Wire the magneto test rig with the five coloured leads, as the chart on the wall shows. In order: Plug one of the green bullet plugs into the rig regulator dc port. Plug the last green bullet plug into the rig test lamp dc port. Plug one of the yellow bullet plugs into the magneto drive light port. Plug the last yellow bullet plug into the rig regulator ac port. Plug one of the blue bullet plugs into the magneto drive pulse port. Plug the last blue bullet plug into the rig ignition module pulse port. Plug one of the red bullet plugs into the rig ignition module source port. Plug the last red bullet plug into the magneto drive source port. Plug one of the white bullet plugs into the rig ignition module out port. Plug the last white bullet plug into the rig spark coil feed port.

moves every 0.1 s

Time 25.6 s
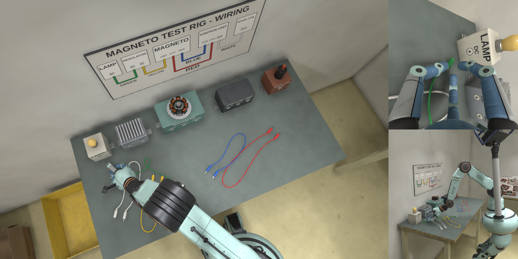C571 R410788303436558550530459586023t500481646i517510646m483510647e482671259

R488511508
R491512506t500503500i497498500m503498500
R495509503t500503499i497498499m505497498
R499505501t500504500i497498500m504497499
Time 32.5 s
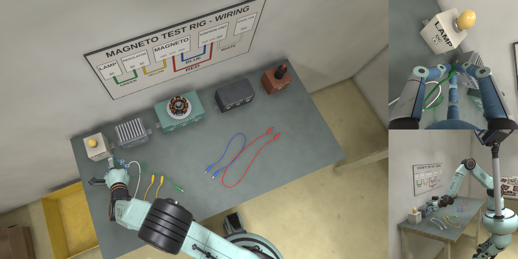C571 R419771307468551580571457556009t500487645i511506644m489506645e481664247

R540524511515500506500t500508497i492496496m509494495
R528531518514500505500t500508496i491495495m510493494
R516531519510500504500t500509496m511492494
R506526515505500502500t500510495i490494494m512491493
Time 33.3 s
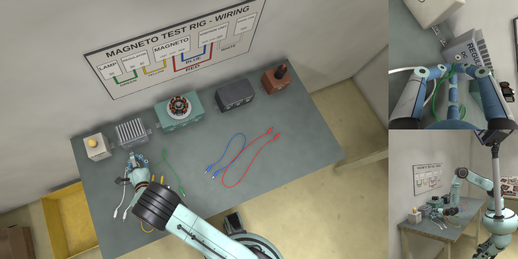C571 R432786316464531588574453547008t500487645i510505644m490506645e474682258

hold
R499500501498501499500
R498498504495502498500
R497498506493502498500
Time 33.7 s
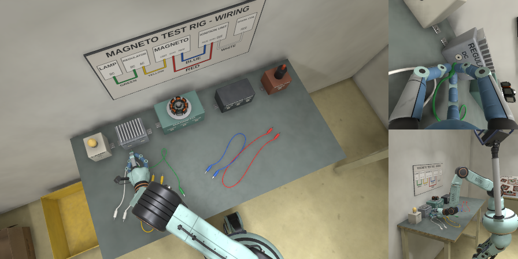C571 R431786317466535587574453548008t500487645i510505644m490506645e475680258

R498498506493502497500m509491493
R498499504495502498500
R498499504497501499500
R498500504
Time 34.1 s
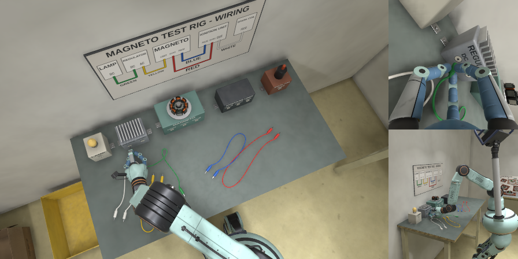C571 R430786319469542585574455549008t500487645i510505644m489505645e477677258

R499500504
R499500503
R498500505t500511494i492494495m511491493
R498500507t500513493i491493494m513490491
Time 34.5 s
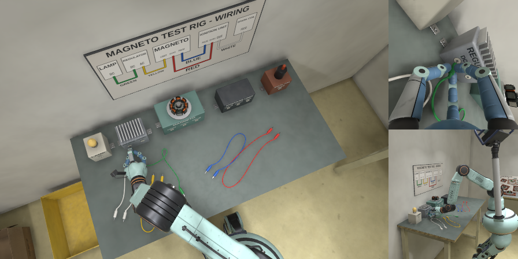C571 R430786320469542585574455550008t500487645i510505644m489505644e477677258

R498501507t500514492i488492493m515489490
R497501508t500515492i487492492m516488489
R497501508
R496501509
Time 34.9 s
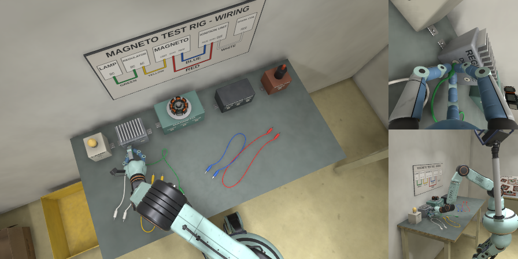C571 R429786322469542585574455550007t500487645i509505644m489505644e477677259

R496502510
R496502510i489492493
Rt500513493i484492490m518491489
R498502506
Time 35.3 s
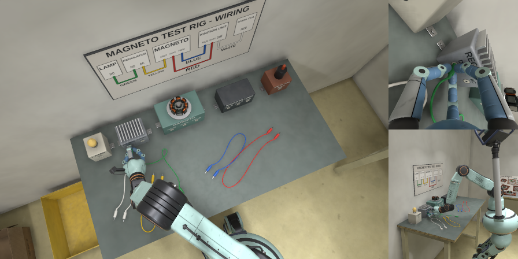C571 R429786323469542585574455550007t500487645i509505643m489504644e477678259

R499502504
R500502501
R501502499
R502501499
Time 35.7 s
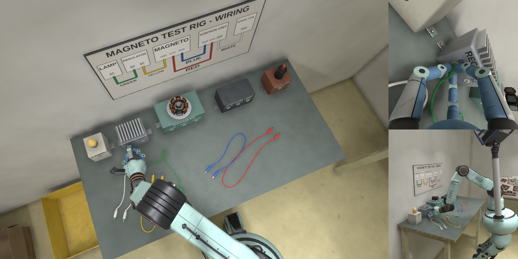C571 R429786323469542585574455549007t500487645i510505644m490505644e477678259

R501501499
hold
hold
R501501500t500507497i491495495m509494495
R500501501t500499500i499500500m500499500
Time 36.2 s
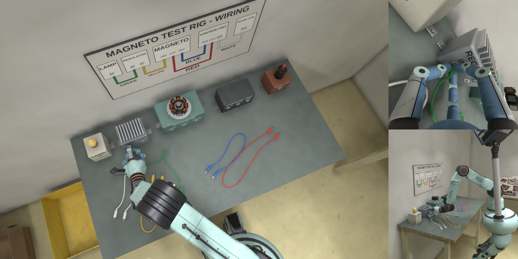C571 R429786322469542585574455549008t500487645i510505644m490506645e477678259

Rt500498500i502501500m498501500
Rt500498500m498501500
hold
Ri501501500
hold
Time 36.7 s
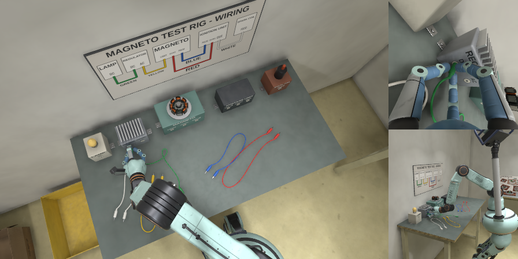C571 R429786323469542585574455550013t500484645i512506644m488507645e477678259

R501500498
R502498495
R503496492499500499500
R505494489497500499500
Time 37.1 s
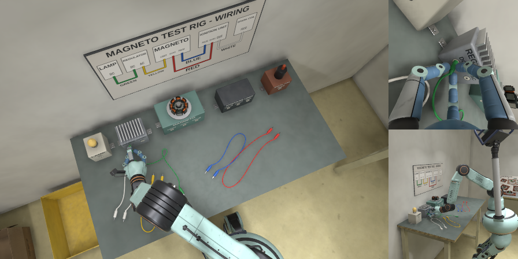C571 R430785320469544585574455550013t500484645i512507644m488507645e478676258

R506490487494500498500m499501500
R506487486492500496500t500498500i502502501m497502500
R507486487493497495500t500497501i503502502m497502501
R509486489495494494500i504502502m497502501
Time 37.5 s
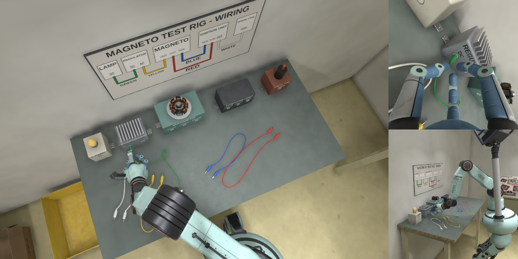C571 R433780314469553579569456557018t500482646i514508645m485508645e483667254

R510489492496490491500t500498501i503502501
R510492493495487489500i502501501
R510494494495486488500m499501501
R508495496496486488500
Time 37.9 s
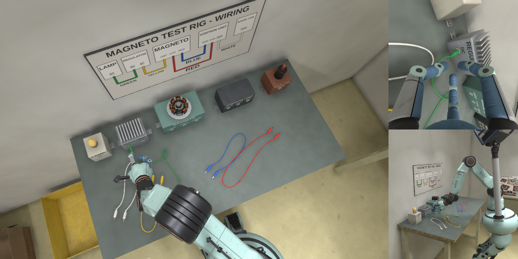C571 R437777311465563569549450571022t500481646i517509647m484509646e492658253

R508496497496486489500
R507497497496485490500
R507497497497485490500
R507497496497485489500
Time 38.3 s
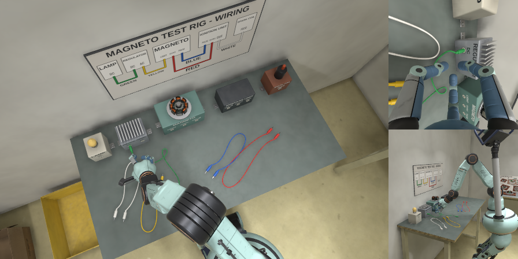C571 R440775309462572558524447581023t500481646i517509647m483510647e499653253

R508498496497485490500
R508498497496484490500
R508498497496485490500
R508497496495485491500
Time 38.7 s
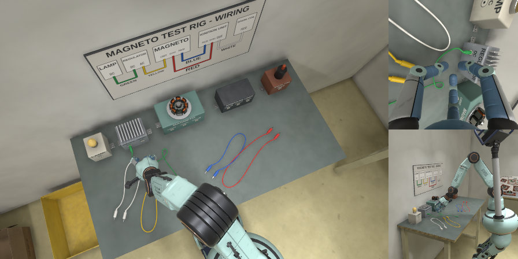C571 R444775307462581545496450586023t500481646i517509647m483510647e505650253

R509498496495484492500
R509498497495484492500
R510499497494484492500
R509499497494484493500
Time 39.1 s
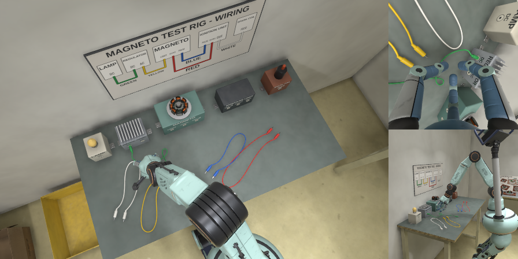C571 R448774305463588529469459586023t500481646i517509647m483510647e509648253

R509499497494483495500
R509500497494483496500
R508500497495482496500
R508500497495482496500
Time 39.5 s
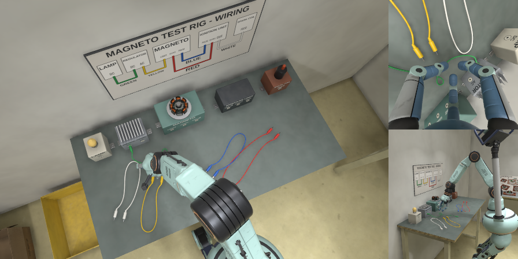C571 R451774303463592514447467578023t500481646i517509647m483510647e512648255

R508500497496483497500
R508500497496482497500
R507500498497482497500
R506501498497482497500
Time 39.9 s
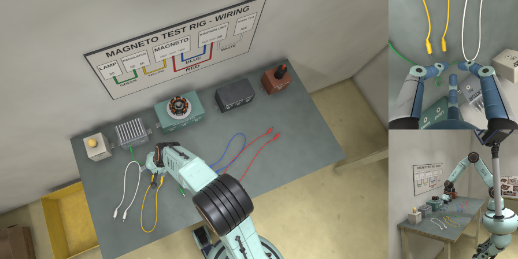C571 R455774301467594498424475560023t500481646i517509647m483510647e513649258

R506501498497482498500
R506501498497482498500
R506501498496482498500
R506501498496482498500
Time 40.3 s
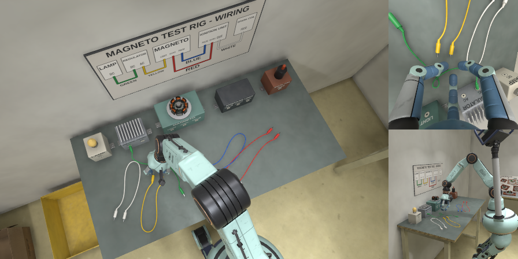C571 R458775300471595486411479541023t500481646i517509647m483510647e512652261

R506500498496482499500
R506501498496482499500
R506501498496482499500
R505501498496482499500
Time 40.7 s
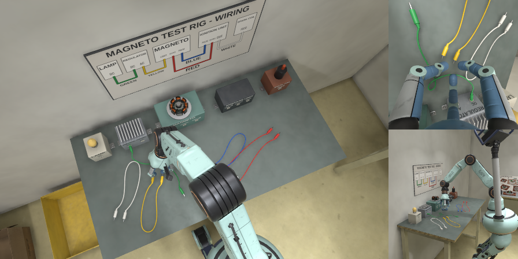C571 R461775299480594472402483513023t500481646i517509647m483510647e511655265

R505501498496482499500
R505502497495482499500
R505502498495482500500
R505501498495482500500
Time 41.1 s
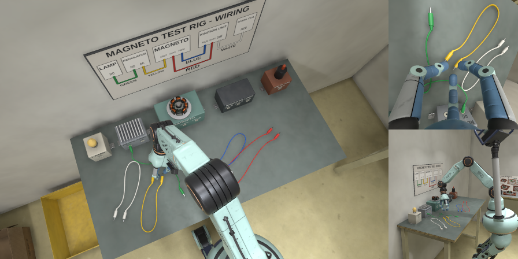C571 R464775298490592461402484487023t500481646i517509647m483510647e508659268

R506502498494482499500
R505502498494483499500
R505502498493483500500
R505502497493483500500
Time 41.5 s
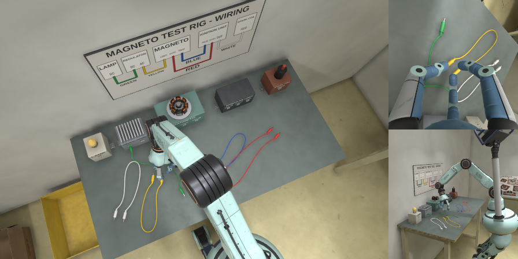C571 R467776296502587451409482464023t500481646i517509647m483510647e505664272

R505503497493483500500
R505503497492483500500
R505503498491483500500
R505503498491483500500
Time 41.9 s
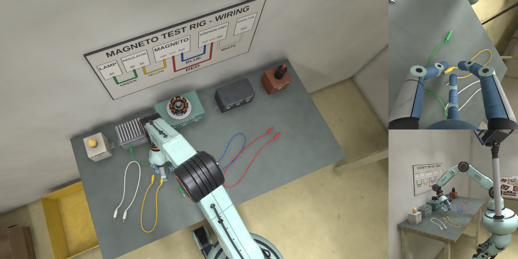C571 R469777295516581443421476444023t500481646i517509647m483510647e501671276

R505503498491484499500
R506504497491484499500
R506505496490485499500
R507506495489486499500
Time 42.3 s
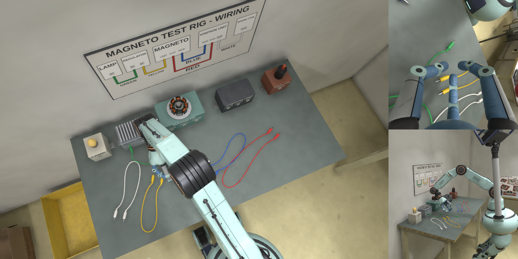C571 R472779293531572438435468431023t500481646i517509647m483510647e496678279

R511509494488488498500
R513513492488491497500
R512516492491495496500
R509515493495498496500
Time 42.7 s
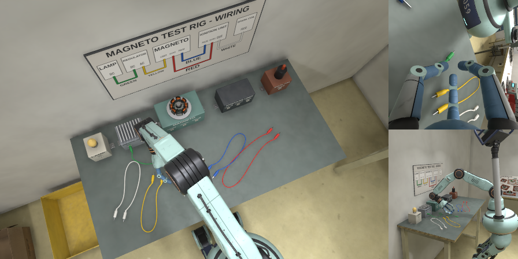C571 R478784290541560432441460430023t500481646i517509647m483510647e493687282

R505509496498500498500
hold
R500501500
hold
hold
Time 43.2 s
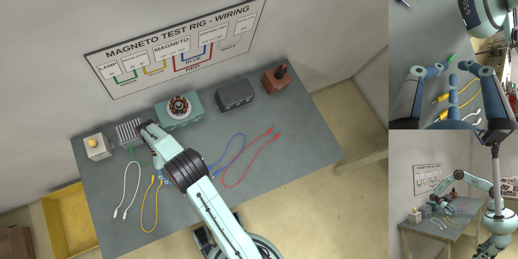C571 R478786289542559431441460430023t500481646i517509647m483510647e492689283

hold
R504502493500499500500
R509506486
R511509483500499500500
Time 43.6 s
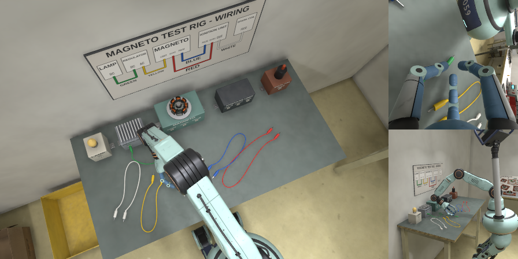C571 R481788285542559431442460430023t500481646i517509647m483510647e492688282

R511510485500498500500
R509512488
R506513492t500501500i499500500m501499500
R503509496t500503499i495497498m505497498
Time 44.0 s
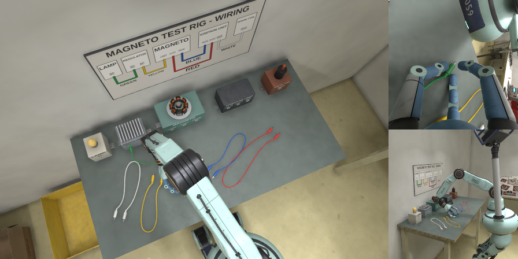C571 R484793281544559432443460429021t500482646i517509647m484510647e492687282

R500505499t500504500i496498500m504497500
R500504499t500503501i496498500m503497500
Ri497499501m502498501
Rt500497501i499500500m500498500
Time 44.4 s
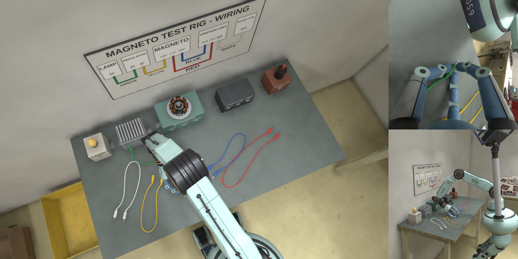C571 R484793281544559432443460429011t500488645i512507647m489509647e492688282

Rt500500499i496497497m504495497
hold
Rt500502500i496497498m504495497
R499502500
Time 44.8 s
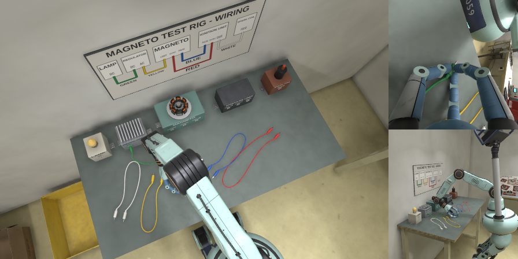C571 R484793280544559432443460429007t500488645i508504644m489508646e492688282

hold
hold
R499500499
R498497499
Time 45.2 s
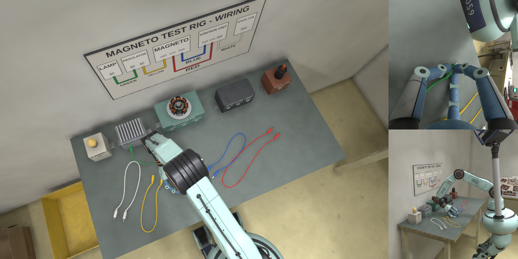C571 R484793281544559432443460429007t500488645i507504644m489508646e492688282

R494488499501499502500
R487479500504498504500i501501500m502496498
R477476502507500506500t500502499m501496499
R471477504508503507500
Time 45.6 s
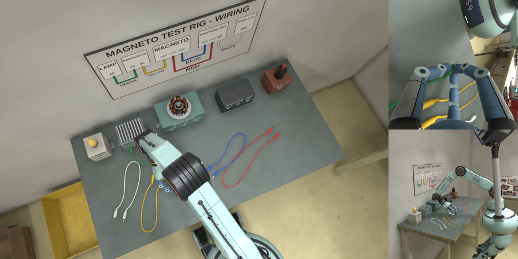C571 R477785281540567437446462425008t500486646i508504644m489508646e492681277

R475483505508509507500i501501501
R483490504508514506500
R489494503506517504500
R490495502505518504500
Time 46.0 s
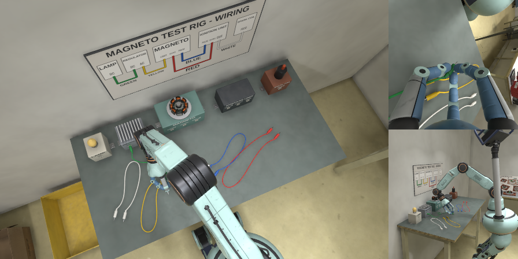C571 R469781283521576438434465434009t500486646i509505645m489507646e496673274

R492496502505519503500
R493496502504519502500
R493496502503518502500
R494497502503519502500
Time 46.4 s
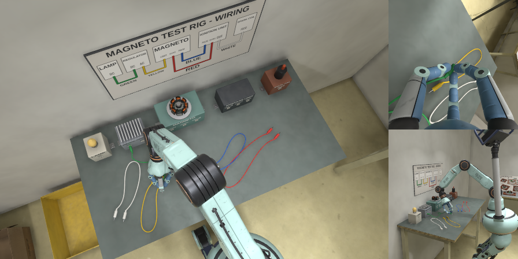C571 R465779284501580440419466453009t500486646i509505645m489507646e501667273

R494497502503519501500
R494497501503519501500
R493497501502519501500
R493496501501518500500
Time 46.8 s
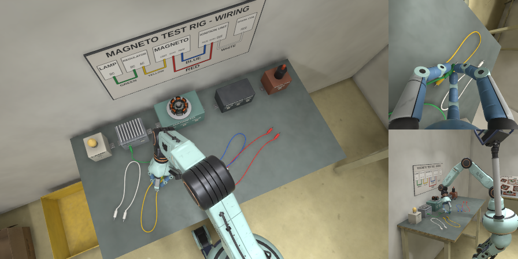C571 R461778284483582445409466477009t500486646i509505645m489507646e506663271

R493497502501519500500
R493497502502519500500
R493497501501519499500
R493497501501519499500
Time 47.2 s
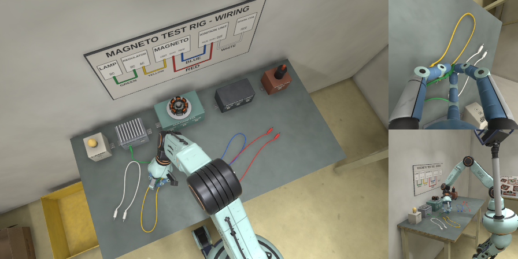C571 R458776285470583453406467503009t500486646i509505645m489507646e509658268

R493497502501519500500
R493497502500519500500
R493497501500518499500
R492497501500518499500
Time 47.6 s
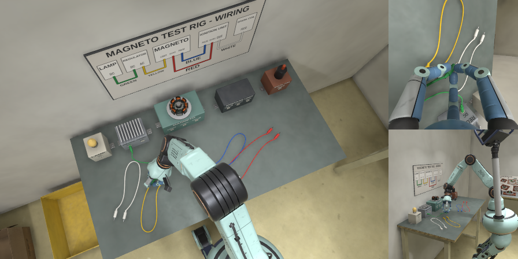C571 R454775286459584464410468529009t500486646i509505645m489507646e511655265

R492497501500519499500
R492497501500519499500
R492497502499519499500
R491497502499519499500m501497500
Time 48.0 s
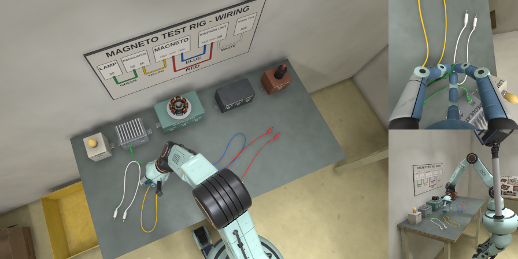C571 R450774287451584476422470555009t500486646i509505645m489507646e512652261

R491497502499519499500
R491497501499519499500
R491497501499519499500t500503499i499499500m503497498
R491497501499519499500
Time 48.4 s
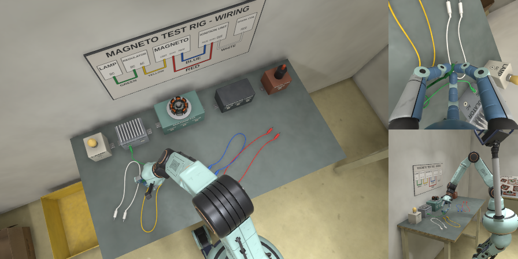C571 R446773288447584490440472575009t500487646i508505645m488507647e513649257

R490497502499519499500
R489497502500518499500
R488497503501519499500
R487496504502519498500
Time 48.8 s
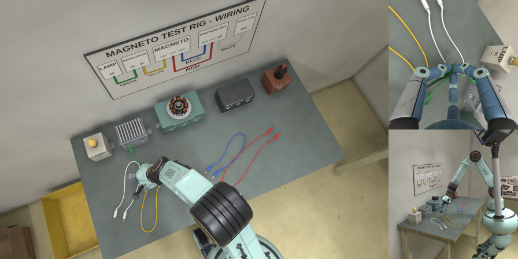C571 R441771290448585505464473589008t500487646i508504645m488507647e512647253

R484496504503518498500
R482495504505517498500
R482495504506516499500
R484495504506515499500
